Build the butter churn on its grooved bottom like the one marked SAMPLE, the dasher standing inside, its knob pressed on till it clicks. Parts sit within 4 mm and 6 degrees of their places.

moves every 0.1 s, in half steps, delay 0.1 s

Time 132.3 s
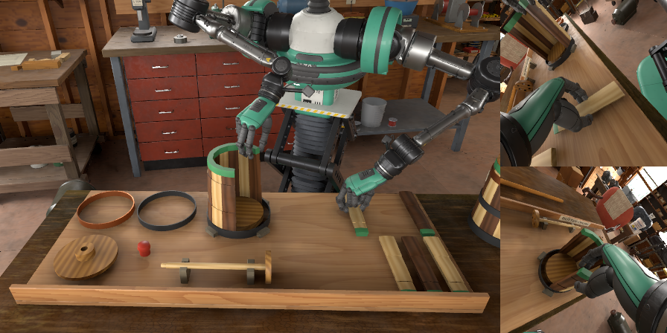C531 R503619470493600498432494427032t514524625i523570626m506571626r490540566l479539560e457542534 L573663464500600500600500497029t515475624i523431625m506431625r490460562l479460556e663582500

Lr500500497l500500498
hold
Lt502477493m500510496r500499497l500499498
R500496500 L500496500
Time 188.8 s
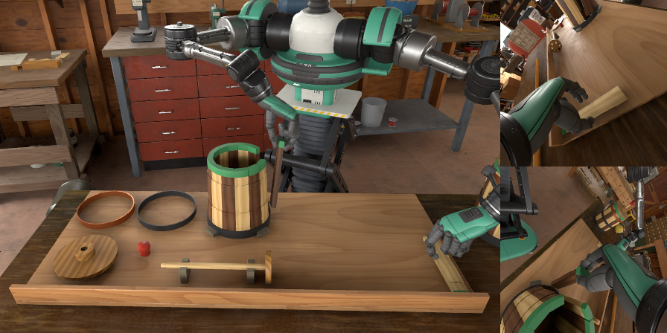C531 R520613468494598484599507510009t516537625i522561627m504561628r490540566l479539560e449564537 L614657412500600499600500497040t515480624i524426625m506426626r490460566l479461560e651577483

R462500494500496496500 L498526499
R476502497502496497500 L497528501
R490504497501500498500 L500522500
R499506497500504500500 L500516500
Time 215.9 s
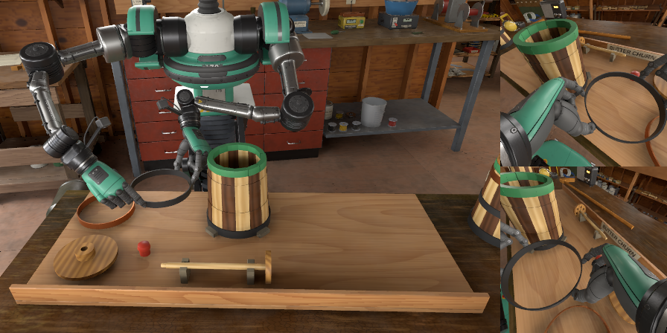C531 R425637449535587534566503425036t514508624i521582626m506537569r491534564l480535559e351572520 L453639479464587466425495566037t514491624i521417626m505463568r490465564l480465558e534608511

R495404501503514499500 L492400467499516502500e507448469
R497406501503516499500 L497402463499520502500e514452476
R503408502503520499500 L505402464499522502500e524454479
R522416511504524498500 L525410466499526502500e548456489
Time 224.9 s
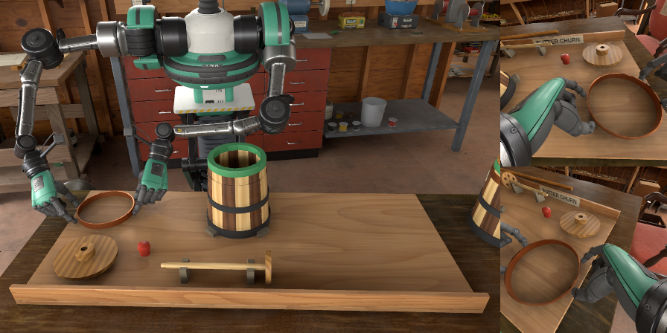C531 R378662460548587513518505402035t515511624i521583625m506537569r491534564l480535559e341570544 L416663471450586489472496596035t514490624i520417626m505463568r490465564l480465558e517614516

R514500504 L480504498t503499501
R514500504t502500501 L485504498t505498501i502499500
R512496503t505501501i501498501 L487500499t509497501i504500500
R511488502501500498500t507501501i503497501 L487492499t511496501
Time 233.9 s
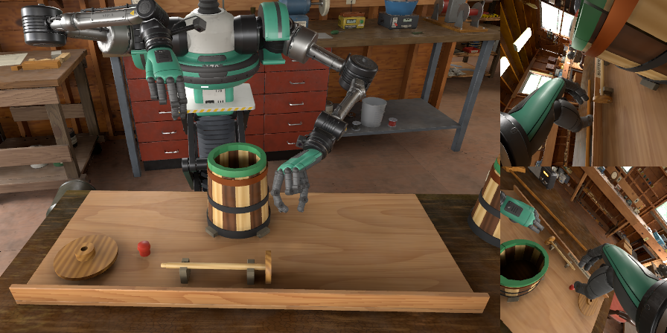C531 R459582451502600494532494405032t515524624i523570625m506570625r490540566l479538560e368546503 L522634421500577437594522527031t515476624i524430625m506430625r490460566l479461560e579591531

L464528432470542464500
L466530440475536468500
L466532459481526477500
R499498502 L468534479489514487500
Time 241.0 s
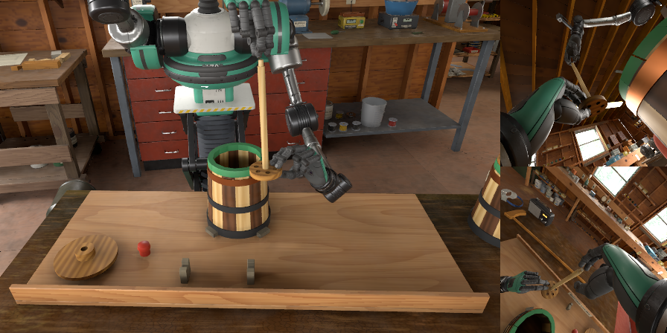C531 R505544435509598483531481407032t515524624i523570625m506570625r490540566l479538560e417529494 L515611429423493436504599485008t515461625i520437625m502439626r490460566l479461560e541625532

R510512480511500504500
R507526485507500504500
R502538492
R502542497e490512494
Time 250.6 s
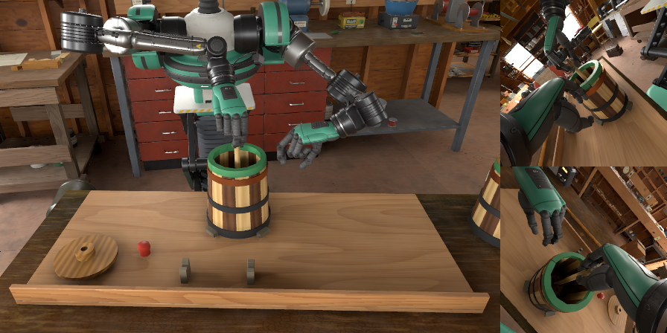C531 R492606459500600498532498405006t515538624i521559626m503558625r490540566l479538560e398547488 L527620454466594501594534498036t515478625i523428625m506427625r490460566l479461560e574599530

Rt500501502i501500500m501500501
Rt500500502i501500500m501501501
R500496500t500499500i500501500m500502500
R500484500t500498500i500502500m500503500
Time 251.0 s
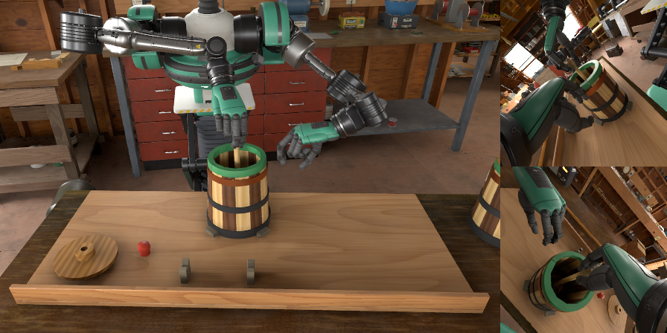C531 R492606459500600498532498405008t515537626i522559626m504559626r490540566l479539560e398547488 L527620454466594501594534497036t515478625i523428625m506427625r490460566l479461560e574599530

R500472500t500493499i500506499m500506499
R497462498t500488499i501510499m501510499
R487458495t500486499i501514500m502513500
R459462483500502500500t500484499i501516500m502515500
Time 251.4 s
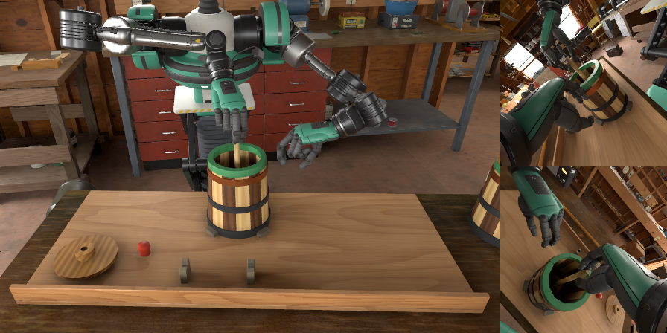C531 R492601459500600498532499405021t515530625i522565625m504566625r490540566l479539560e398545489 L527620454466594501594534497036t515478625i523428625m506427625r490460566l479461560e574599530

R428474468500504500500t500484500i501517500m501516500e438492521
R398492455500506500500t500485500i501515500m501515500e417502530
R382510448502508501500t500490500i501508500m500508500
R378526448502508501500i500502500
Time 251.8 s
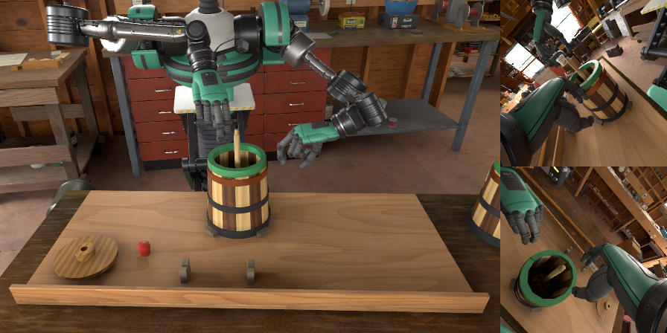C531 R479596453500600498529498404061t515510625i523586626m506586626r490540566l479539560e386544493 L527620454466594501594534498036t515478625i523428625m506427625r490460566l479461560e574599530

R382538448500508500500
R387554451500506500500e426534542
R393566452500506500500e439532540
R395576453
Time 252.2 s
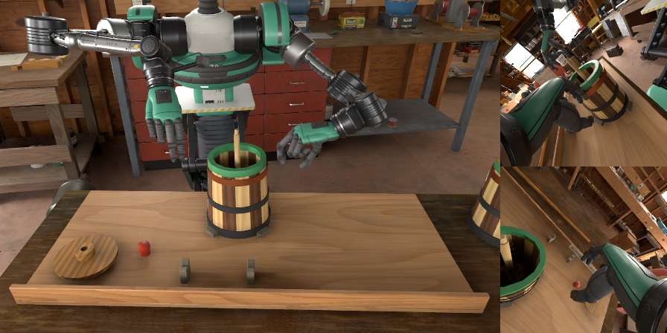C531 R452605441500600499524499403068t515506624i523589626m506589626r490540566l479539560e366553503 L527620454466594501594534498036t515478625i523428625m506427625r490460566l479461560e574599530

R396580456500506500500
R396580456500506500500
R397578454500506500500
R397578454499506502500e477526523
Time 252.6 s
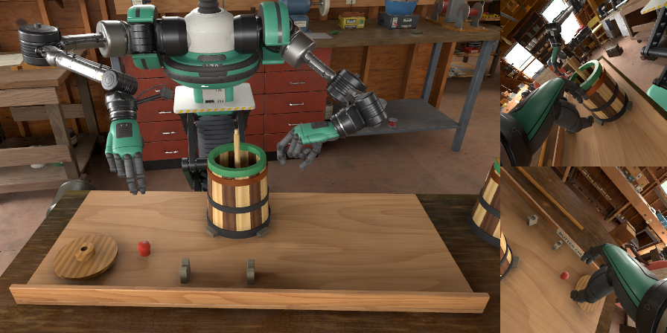C531 R431621432500600500521500402068t515506624i523589626m506589626r490540566l479539560e358561509 L527620454466594501594534498036t515478625i523428625m506427625r490460566l479461560e574599530

R398578455499506502500e486520515
R400576457e491518511
R404574459500504500500
R422574470500504500500
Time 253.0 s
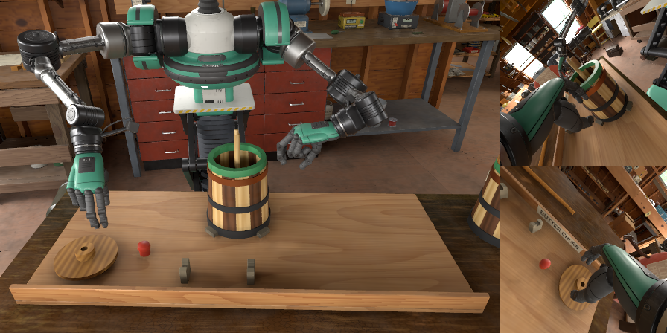C531 R410637422500600500518500402068t515506624i523589626m506589626r490540566l479539560e356565512 L527620454466594501594534497036t515478625i523428625m506427625r490460566l479461560e574598530

R450564479
R477544488
R493526496499502502500
R500512500
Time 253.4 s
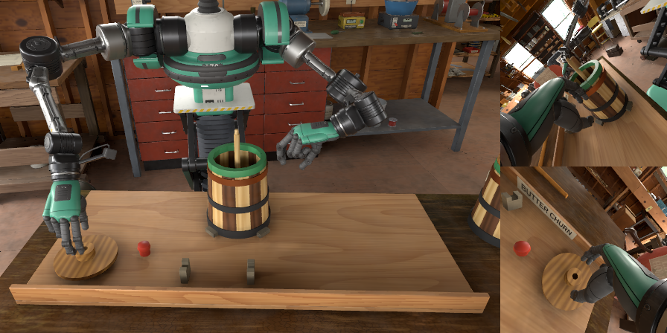C531 R401648418500600500516500401068t515506624i523589626m506589626r490540566l479539560e357568511 L527620454466594501594534498036t515478625i523428625m506427625r490460566l479461560e574598530

R502508501
hold
hold
hold
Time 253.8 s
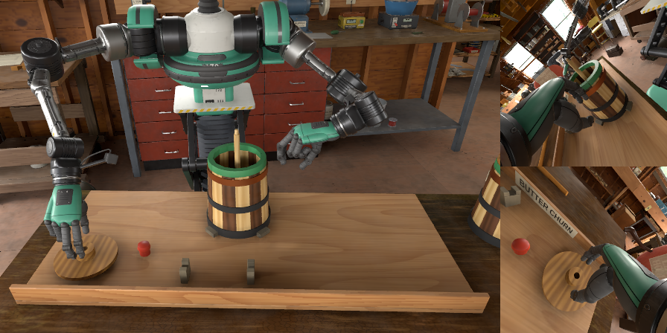C531 R401650418500600500515500401068t515506624i523589626m506589626r490540566l479539560e357569510 L527620454466594501594534497036t515478625i523428625m506427625r490460566l479461560e574598530

R500508500t500505500i500496500m500495500
R500518500
R500528500t500505500i500496500m500495500
R500530500498498499500t500504500i500496500m500495500
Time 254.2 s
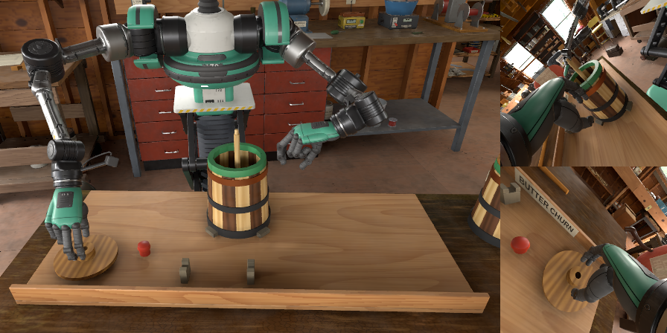C531 R401654418500600500515500401059t515510624i523585626m506584626r490540566l479539560e358570509 L527620454466594501594534498036t515478625i523428625m506427625r490460566l479461560e574598530

R500526500t500504500i500496500m500495500
R499520502t500504500i500495500m500494500
Rt500504500i500495500m500494500
Rt500504500i500495500m501494500
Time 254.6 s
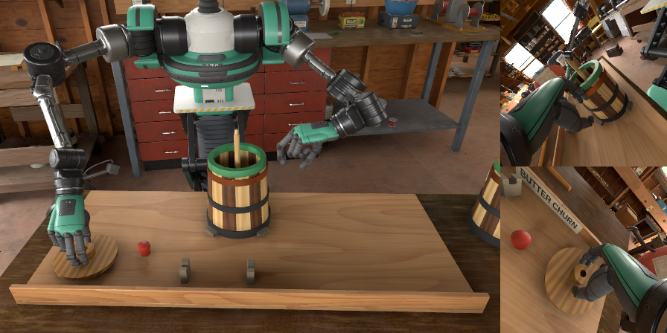C531 R401658418500600499516499401049t515515624i523579626m506577626r490540566l479539560e359572509 L527620454466594501594534497036t515478625i523428625m506427625r490460566l479461560e574598530

Rt500504500i500495500m501494500
Rt500504500i500495500m500494500
Rt500504500i500495500m500494500
Rt500504500i500494500m500499500
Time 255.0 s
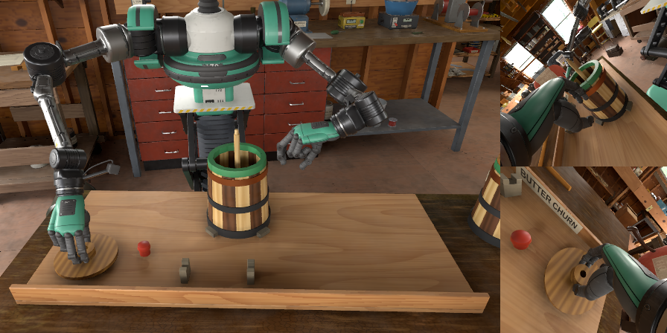C531 R401658418500600499516499401039t515518625i523573626m506571626r490540566l479538560e359572509 L527620454466594501594534498036t515478625i523428625m506427625r490460566l479461560e574598530

R500502500t500499500i500494500m500500499
R500500500t500506499i500497499m500496498
R502488501t501517497i499493498m500491497r500500497l500501498
R503472502t502527493i499490497m499488496l501500497
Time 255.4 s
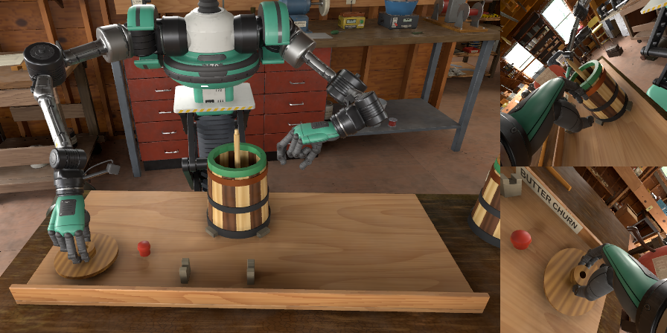C531 R401658418500600499516499401038t515517624i524571626m507570625r490540566l479539560e359572509 L527620454466594501594534498036t515478625i523428625m506427625r490460566l479461560e574598530

R511440504t502528493i499488497m499488496r500500497l501500497
R520414510500498500500i499487497m499487496r500500497l501501497e485466514
R534396518500496500500r500500497l501500497e483460518
R543390526501494498500t503526493r500500497l500500498e484464519
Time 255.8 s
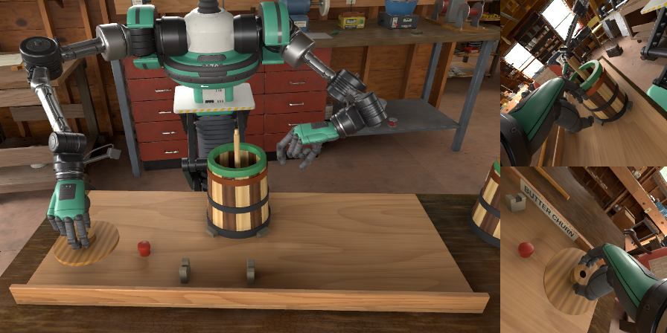C531 R405642420500600499517499402036t515519624i524571625m506569625r490540561l479539555e356566512 L527620454466594501594534498036t515478625i523428625m506427625r490460566l479461560e574599529

R553384529501494498500r500500497l500500498
R553382529500494500500
R553384532502494501500r500501498l500501498
R551384531502494501500
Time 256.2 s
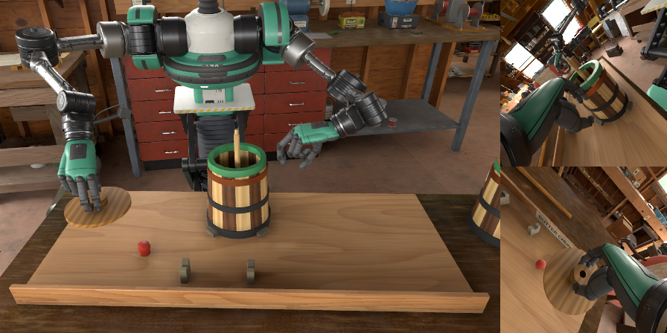C531 R414622425500600499521499402035t515520624i524571625m506569625r491540559l479540553e354562515 L527620454466594501594534497036t515478625i523428625m506427625r490460566l479461560e574599529

R556386531501492498500e507462497
R561392534501492498500r499501499l500501499
R573408541500490500500
R584430550502490501500
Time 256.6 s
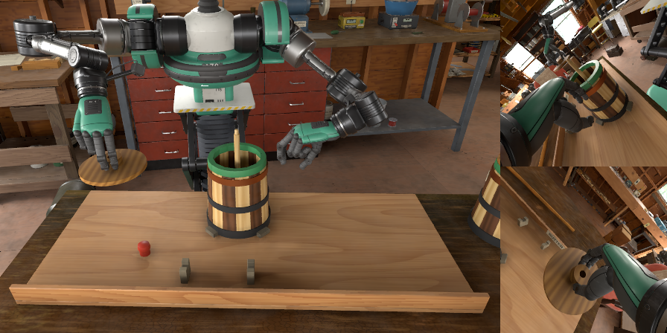C531 R427598434500600499527499404035t515520624i524571625m506569625r490541557l478541551e356554514 L527620454466594501594534497036t515478625i523428625m506427625r490460566l479461560e574598530

R595444555500488500500r500501499l500501499
R602454559500488500500e533466473
R601462558500488500500e539464470
R591470554502488501500e539472470
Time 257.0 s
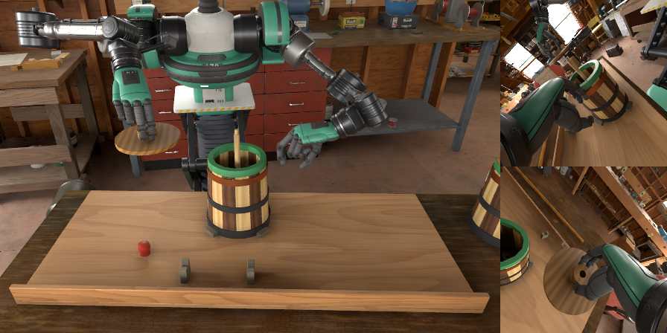C531 R447589445499600499534499406035t515520624i524571625m506569625r490542556l478542551e362547508 L527620454466594501594534498036t515478625i523428625m506427625r490460566l479461560e574599530

R574480544501490498500e536478475
R557494534501494498500
R538500523501496498500
R524500514500496500500
